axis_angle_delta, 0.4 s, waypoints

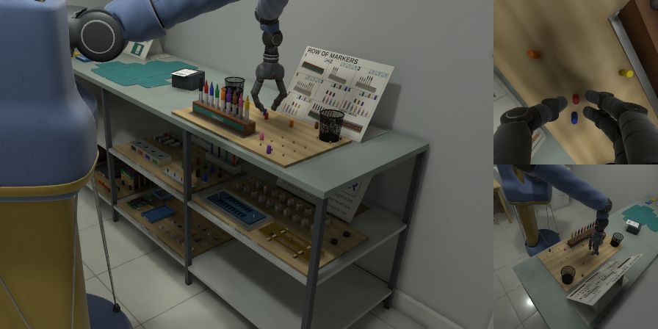R 502 -776 871, 0 0 -100, 0 100 0, 26, tips 0 -25 176, 15 24 178, -15 23 178. Base. Camera -1261 -479 1462, 90 -11 -43, -11 -99 4

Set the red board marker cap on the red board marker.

position: 0.0 0.0 -2.7; rotation: -0.94 -0.35 -0.01 0.1; gripper: 2.7; thumb: 0.0 0.0 0.0; index: 0.0 0.0 0.0; middle: 0.0 0.0 0.0
base: 0.0 0.0 0.0
